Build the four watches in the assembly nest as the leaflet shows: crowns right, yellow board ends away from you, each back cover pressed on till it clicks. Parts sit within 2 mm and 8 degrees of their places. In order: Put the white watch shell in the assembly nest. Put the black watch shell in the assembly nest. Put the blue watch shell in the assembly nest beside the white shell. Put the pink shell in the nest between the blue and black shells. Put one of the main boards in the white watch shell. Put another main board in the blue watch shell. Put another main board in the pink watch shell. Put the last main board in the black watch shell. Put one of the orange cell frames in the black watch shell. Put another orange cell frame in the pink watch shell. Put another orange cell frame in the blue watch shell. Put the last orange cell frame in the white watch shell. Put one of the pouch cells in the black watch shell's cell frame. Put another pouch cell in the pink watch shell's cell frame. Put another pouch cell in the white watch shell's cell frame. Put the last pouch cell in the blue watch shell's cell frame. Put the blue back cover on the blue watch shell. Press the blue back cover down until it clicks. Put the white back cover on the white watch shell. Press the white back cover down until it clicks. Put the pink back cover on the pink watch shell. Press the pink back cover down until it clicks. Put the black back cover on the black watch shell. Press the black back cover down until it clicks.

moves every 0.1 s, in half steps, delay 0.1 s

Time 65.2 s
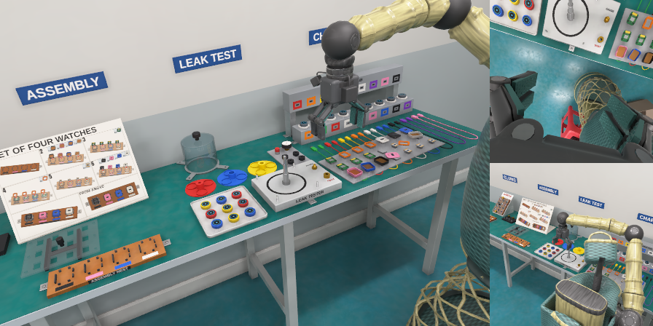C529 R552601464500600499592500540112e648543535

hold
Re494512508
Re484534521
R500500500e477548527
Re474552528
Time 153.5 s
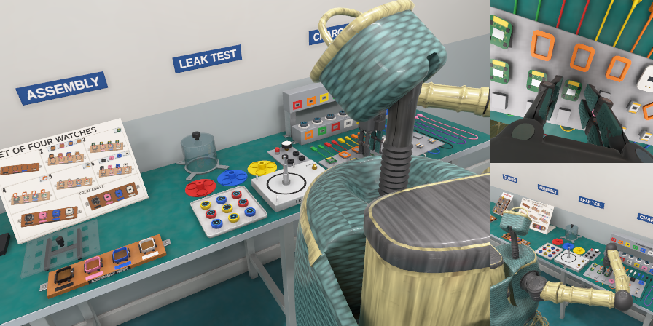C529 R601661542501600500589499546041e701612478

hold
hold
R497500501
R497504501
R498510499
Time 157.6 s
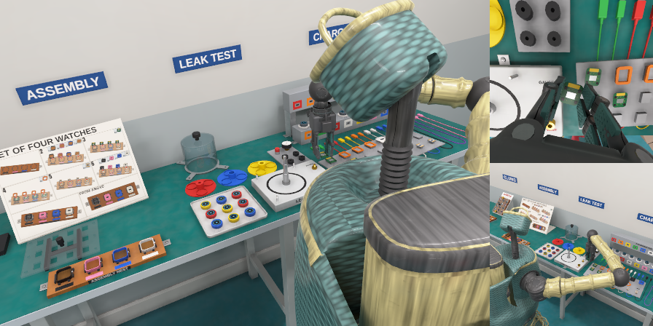C529 R550652530501600500600499509033e663601503

R403498476500520500500e415488534
R403498476499520502500e414488530
R410498480501520503500e421488524
R423498481502518501500e430490519
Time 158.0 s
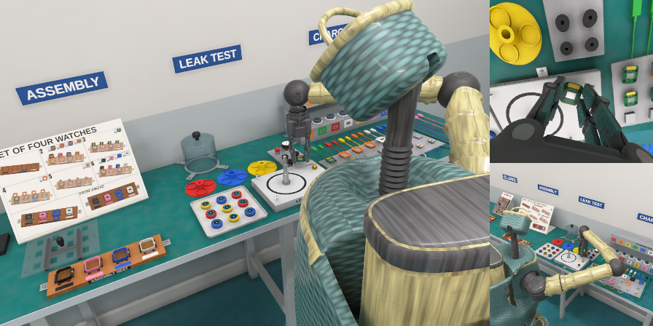C529 R529652526501600500600499493033e645598510

R445500486500512500500
R467502492500506500500
R486500496
hold
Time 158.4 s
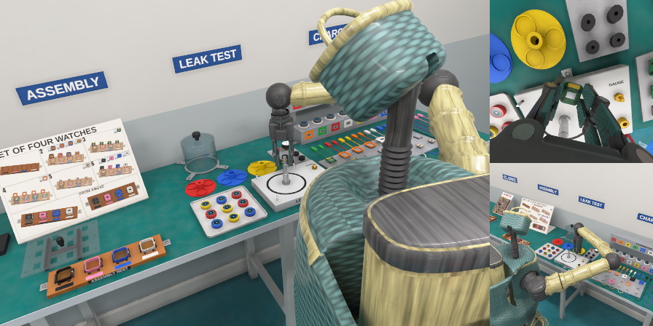C529 R518652523502600500599499485033e636597512

R500500500499500502500
hold
hold
B500500505
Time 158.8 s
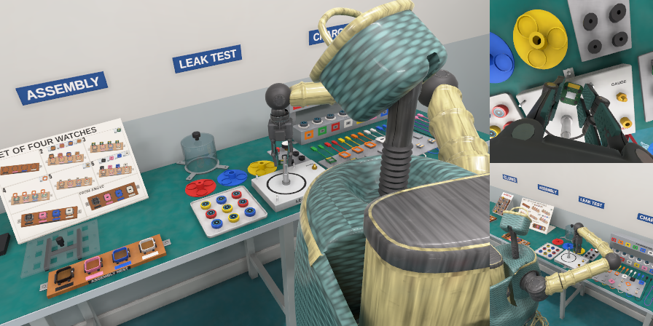C529 R518652523501600500599499485033e637597512

B500500516
B500500528
R496500498501500498500 B500500539
B500500549
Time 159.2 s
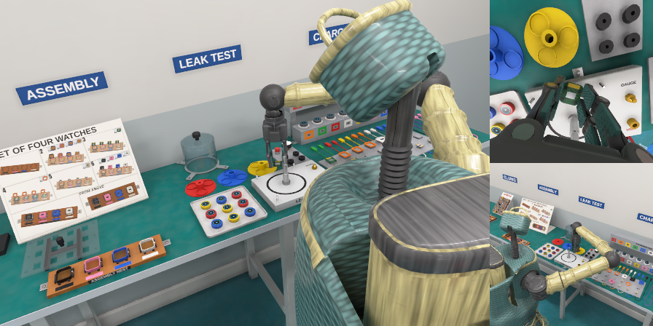C529 R509652521501600500600499491033e625597518

R496500498 B500500558
B500500565
B500500572
R498498499 B500500575
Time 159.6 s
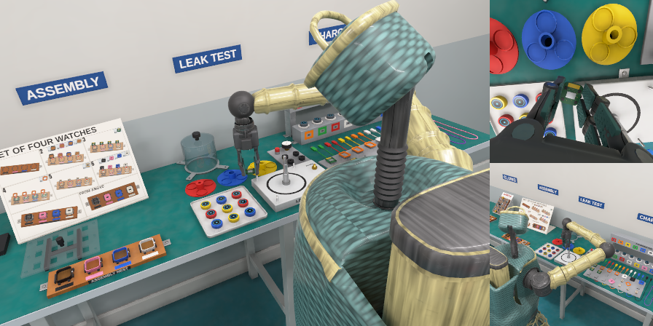C529 R480652509501600500600499509033e593597528

B500500577
B500500578
B500500577
B500500573
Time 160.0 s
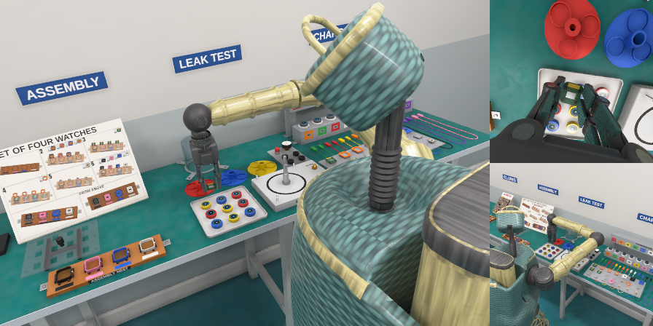C529 R448652488501600500595499532033e553597533

B500500568
B500500562
B500500554
R502500501 B500500544
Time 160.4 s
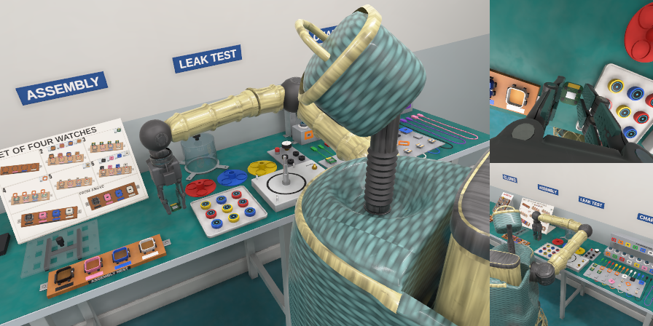C529 R425652464501600501587499550033e521596529

B500500534
B500500523
R502500501 B500500511
R503500503
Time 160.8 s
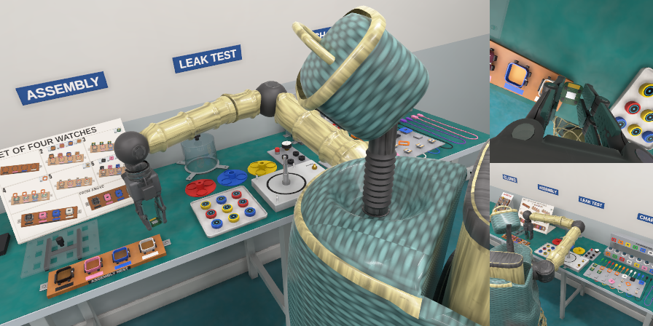C529 R416652452501600501582499558033e509597526

hold
hold
hold
R495506487500508500500
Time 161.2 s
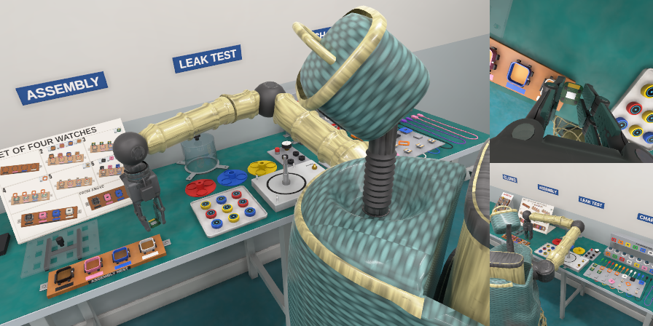C529 R417652452501600501582499558033e509597527

R489516475500516500500
R482528461500522500500
R480534456500526500500
R485528465500520500500
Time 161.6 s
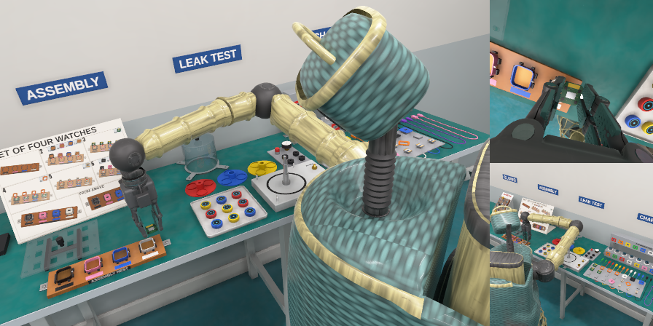C529 R413657445501600501590498544033e503597523

R492516479500512500500
R497506492
hold
R499500497
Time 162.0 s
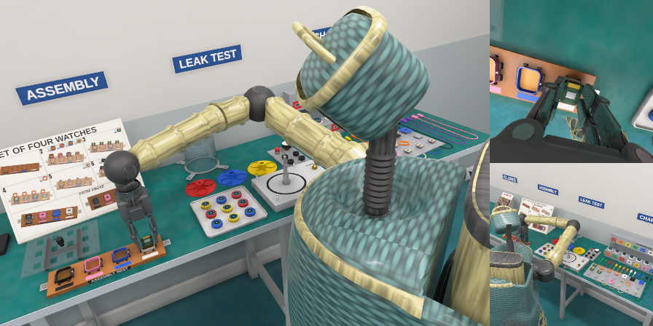C529 R412660442501600501592498540033e501598521

hold
hold
hold
R500502500
R499504497
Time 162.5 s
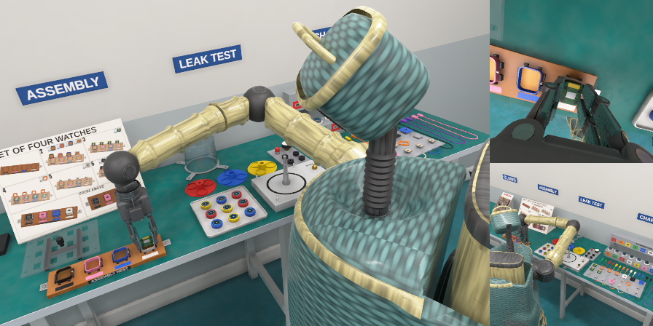C529 R412660442501600501592498540033e501598521

R500504500
R500504500
hold
hold
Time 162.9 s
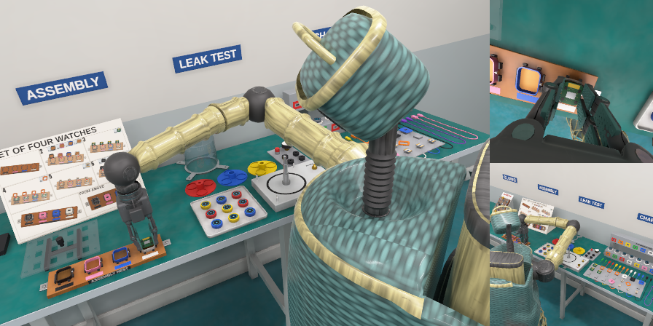C529 R412661442501600501592498540033e500598521

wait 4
R498500499
hold
hold
hold
R501500498499500502510
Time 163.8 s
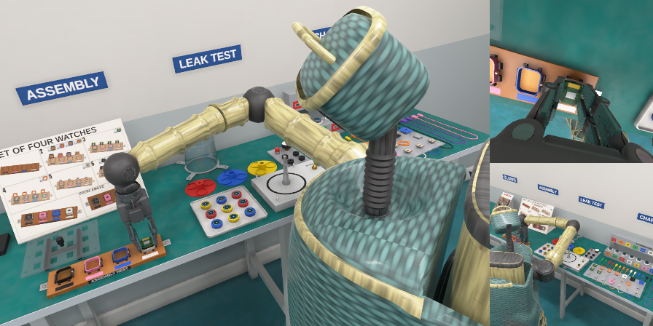C529 R412661442501600501592498540033e500598521

R501500498499500502506
hold
hold
hold
hold
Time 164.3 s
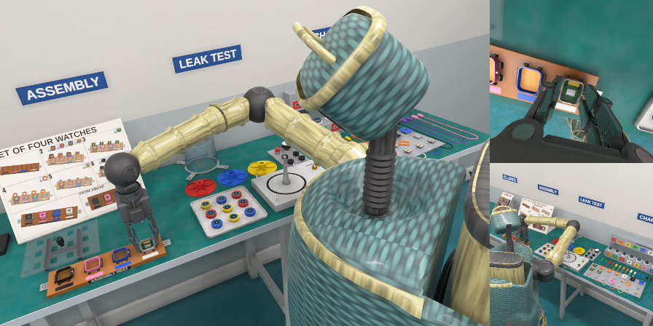C529 R412661442501600500592499540039e501598521

R503486508
R509470519
R521460540
R532460560e555492533
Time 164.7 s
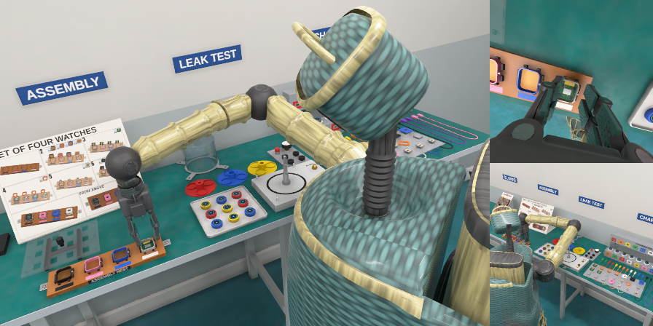C529 R415654448500600500592499540039e505596524

R549474587e578502546
R561492608499498497500e598510555
R574500619e613516557
R579500617e619520553
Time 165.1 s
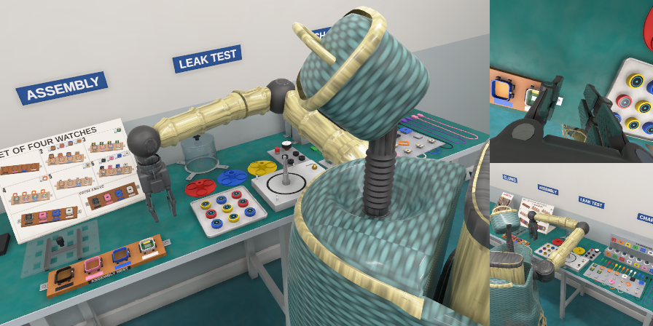C529 R427652468501600500591499540039e526598535

R583500614
R586500606503498499500
R591500600
R596498593e627518524
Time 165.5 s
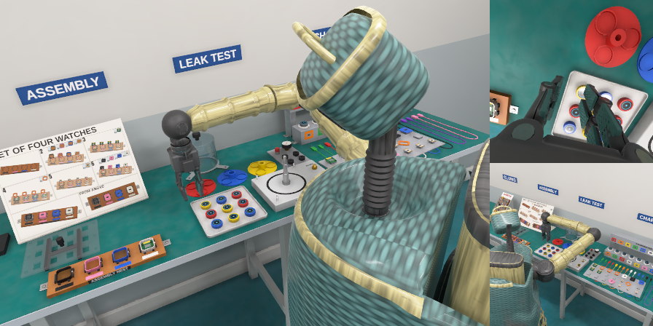C529 R446652492501600500591499541039e553601543

R599498588e625528519
R599500582501498498500
R603500572
R609498566501498498500
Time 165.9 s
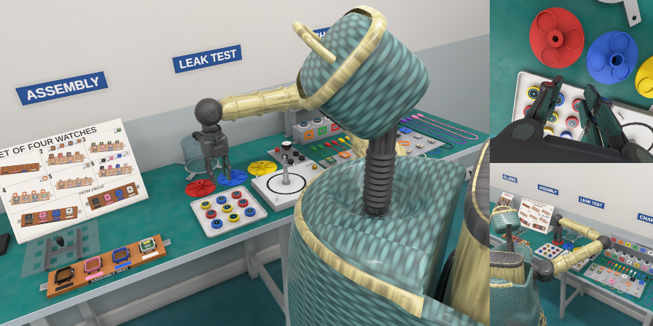C529 R468652509501600500591499542039e581606546

R611498561
R613500555
R618500549501498498500
R622498541
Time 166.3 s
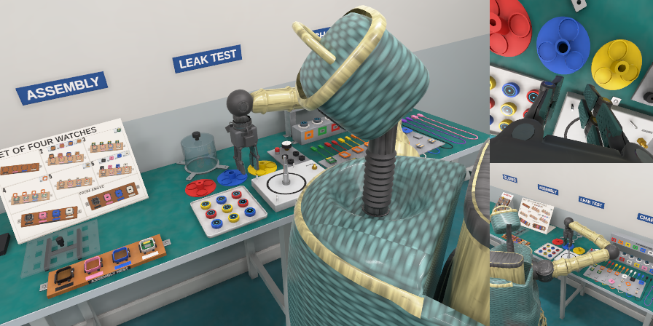C529 R493652521501600500590499543039e609611542

R623498533
R627498528501498498500
R633500522
R635500517
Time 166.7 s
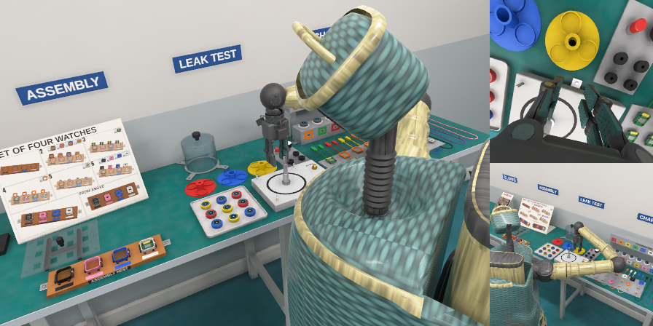C529 R521652528500600501590499544039e638620531

R638500509
R643498505499498497500e620552413
R643498498
R635498492
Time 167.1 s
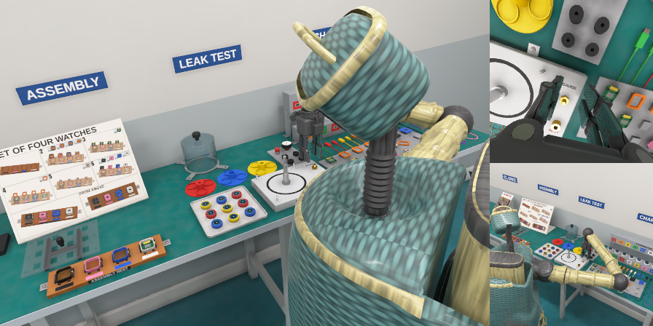C529 R552652529500600500589500545039e664632511

R610502490e578542414
R583508491e567512423
R551532494e552484438
R528548495e539474452
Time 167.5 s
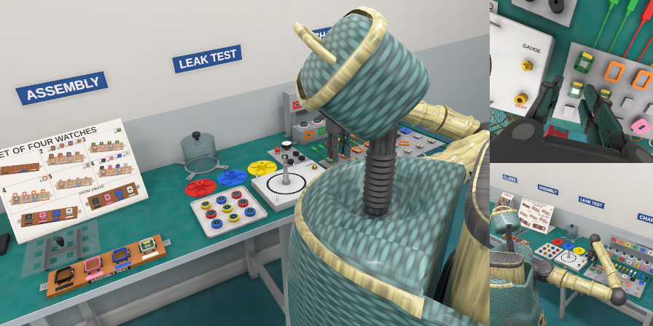C529 R570656527501600500589499545039e679636494

R512536497
hold
hold
hold
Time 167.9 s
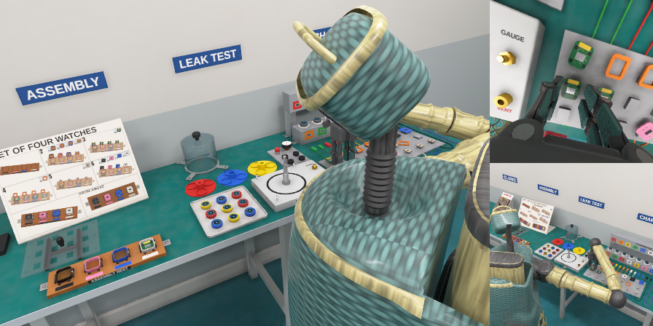C529 R572660526501600500589499545039e681634490

hold
R497500501500498500500
R496504500
R496510498
R498512499
